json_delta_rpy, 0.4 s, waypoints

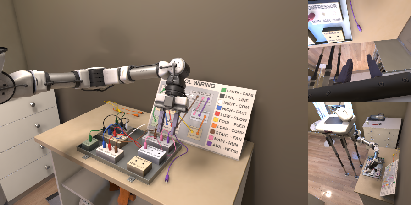R 543 -451 189, -53 -9 -85, 16 -99 0, 36. Base. Camera -19 -752 560, 78 49 -39, 53 -85 1

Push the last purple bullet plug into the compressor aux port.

{"arm": {"position": {"x": -17.0, "y": -17.4, "z": -123.4}, "rotation": {"roll": -2.2, "pitch": 13.7, "yaw": 5.9}}, "base": {"forward": -0.1, "left": 0.0, "turn_left": 0.0}}
